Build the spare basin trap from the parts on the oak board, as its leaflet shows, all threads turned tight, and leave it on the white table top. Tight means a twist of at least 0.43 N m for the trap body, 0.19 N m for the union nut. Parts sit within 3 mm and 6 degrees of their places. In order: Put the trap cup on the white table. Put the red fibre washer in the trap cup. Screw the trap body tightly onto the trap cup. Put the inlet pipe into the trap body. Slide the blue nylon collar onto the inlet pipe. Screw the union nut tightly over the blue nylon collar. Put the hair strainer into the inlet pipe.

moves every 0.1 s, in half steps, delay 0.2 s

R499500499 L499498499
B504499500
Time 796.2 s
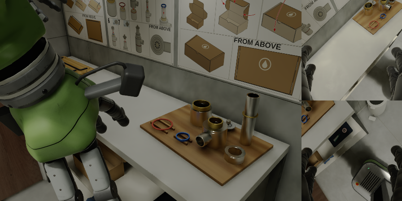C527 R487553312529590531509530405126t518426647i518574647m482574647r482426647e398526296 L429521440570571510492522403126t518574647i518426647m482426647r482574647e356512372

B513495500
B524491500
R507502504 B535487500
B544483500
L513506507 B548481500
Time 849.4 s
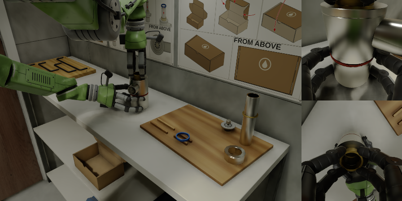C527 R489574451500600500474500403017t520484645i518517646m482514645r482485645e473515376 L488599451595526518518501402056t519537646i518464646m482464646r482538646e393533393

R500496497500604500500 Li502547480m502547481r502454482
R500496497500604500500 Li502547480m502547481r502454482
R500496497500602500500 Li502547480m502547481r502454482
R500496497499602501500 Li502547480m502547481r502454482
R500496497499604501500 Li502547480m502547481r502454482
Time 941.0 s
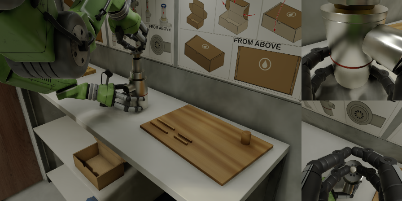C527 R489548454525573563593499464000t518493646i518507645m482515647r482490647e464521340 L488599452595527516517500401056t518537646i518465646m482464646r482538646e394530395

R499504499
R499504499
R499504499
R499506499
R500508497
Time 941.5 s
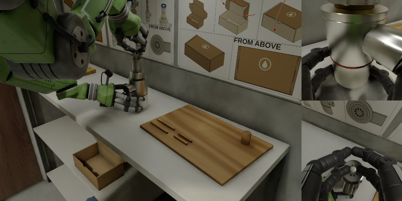C527 R489550454525573563593499464000t518493646i518507645m482515647r482490647e464522340 L488599452595527516517500401056t518537646i518465646m482464646r482538646e394530395

R500508497
R499510499
R499508499
hold
R500500497
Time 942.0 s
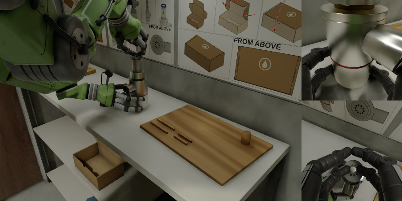C527 R489553454525573563593499464000t518493646i518507645m482515647r482490647e464522340 L488599452595527516517500401056t518537646i518465646m482464646r482538646e394530395

hold
hold
L499496499t500472492i499540485m499541484r499459486
R499498499501502501500t500500499i500498499m500494498r500505498 L499494499501500499500t500488498i500518496m500519496r500482497
Rt500497500i500502500m500496499r500501499 Lt500501500i500500501m500500501r500500501
R499498499500500500500t500495501i500505501m500497500r500498500 Li500500501
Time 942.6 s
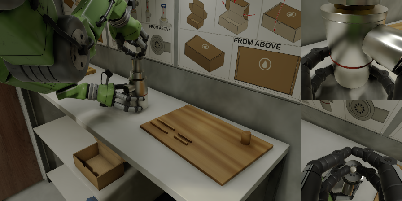C527 R489553454525573563593500464000t518493646i518507645m482515647r482490647e464522339 L488598452595527516517500401056t518537646i518464646m482463646r482539646e394530395

Rt500492501i500509501m500501500r500495500 Lt500501500i500499500m500499500r500501500
Rt500495501i500506501m500499500r500497500
R499496496t500493500i500507500m500504499r500493499 L499496499t500502500i500498499m500498499r500502499
R497494494t500498500i500503500m500502500r500497500 L494496497t500503500i500496500m500496500r500503500
R497494494t500494500i500506500m500506500r500494500 L483494495t500510500i500489500m500490500r500509500
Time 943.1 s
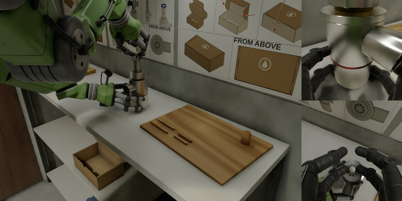C527 R489553454525573563593500464014t518485647i518514646m482515647r482485647e464522339 L488598452595527516517501401062t518540646i518462646m482461646r482541646e394530395

R497494492 L472492492t500503500i500496500m500497500r500502500
R496488487r500497500 L466490492499500501500t500506500i500493500m500494500r500506500
R493480482i500502500m500502500r500498500 L463486492t500502500i500497500r500502500
R491468472t500498500i500503500m500502500r500498500 L453478496499500510500t500507500i500492500m500492500r500507500
R495456459t500498500m500502500r500498500 L443470501496500518500r500505500
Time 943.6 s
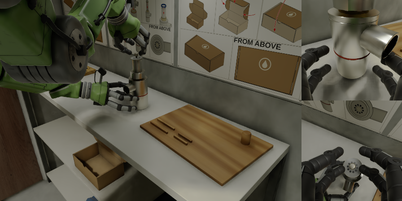C527 R488550452525573563593500464025t518479647i518520646m482521647r482479647e463522337 L481596451595528516517500401079t518548647i518453647m482453647r482548647e388532389

R523452453t500496500i500504500m500504500r500496500 L441462506496500521500
R556456451t500498500i500502500m500502500r500498500 L441456512497500523500
R577464458t500494500i500506500m500506500r500494500 L449458515496500521500
R586472463499500499500 L458462515496500518500
R583476469 L472470512497500514500
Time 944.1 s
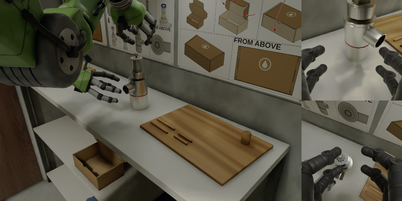C527 R498538440525573564593500464033t518475647i518524647m482524647r482475647e464520331 L465586453588546515517500401090t518553646i518447647m482447646r482553647e379528379

R575480472t500499500 L486478506499500510500
R553486479
R531492485 L497496497
R514494491
hold
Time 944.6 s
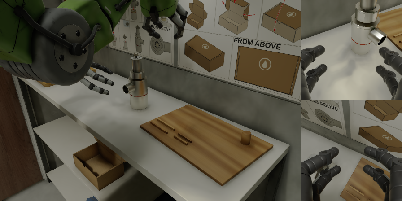C527 R515534434525573563593499464041t518471647i518529647m482528647r482472647e466519332 L461582455584553515517500401090t518553646i518447647m482447646r482553647e378526378

hold
hold
R499500499
hold
L501502499
hold
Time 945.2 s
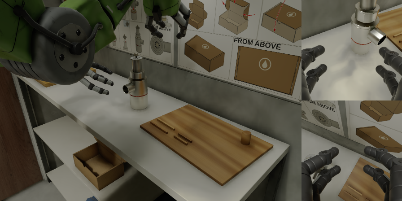C527 R516534434525573563593499464041t518471647i518529647m482528647r482471647e467519332 L461582455584553515517500401090t518553646i518447647m482447646r482553647e379526378

L499502499
L499500499
hold
hold
hold
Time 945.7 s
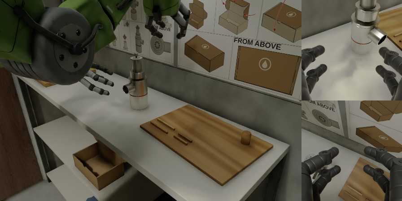C527 R516534434525573563593499464041t518471647i518529647m482528647r482471647e467519332 L461582455584553515517500401090t518553646i518447647m482447646r482553647e379526378

hold
hold
hold
hold
hold
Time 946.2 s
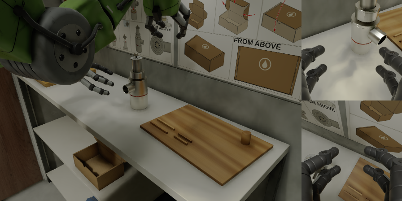C527 R516534434525573563593499464041t518471647i518529647m482528647r482471647e467519332 L461582455584553515517500401090t518553646i518447647m482447646r482553647e379526378

hold
hold
hold
hold
hold
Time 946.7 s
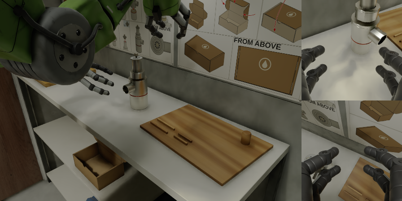C527 R516534434525573563593499464041t518471647i518529647m482528647r482471647e467519332 L461582455584553515517500401090t518553646i518447647m482447646r482553647e379526378

done
